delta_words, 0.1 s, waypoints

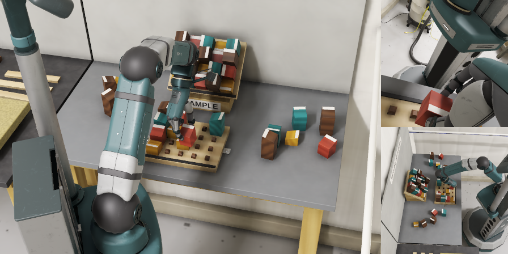R -64 1159 1287, 23 97 -8, -59 7 -80, 22, tips 15 21 124, 15 71 125, 6 45 63. Base. Camera 1270, -3 66 75, 100 4 0

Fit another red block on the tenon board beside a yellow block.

R left 16 down 1 near 4 tipnear 1 ccw 6 tipleft 4 close 15t501516496i502483496m500500500 B500500500
